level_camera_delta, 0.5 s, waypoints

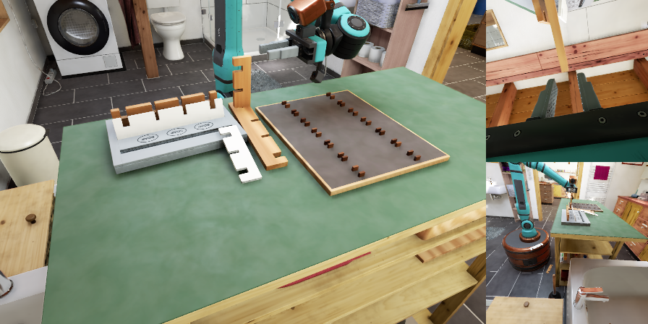R 59 234 714, -92 4 -38, 38 3 -92, 32. Base. Camera 1253, 0 62 79, 100 0 0

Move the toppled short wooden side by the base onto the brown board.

R439512478495505503500
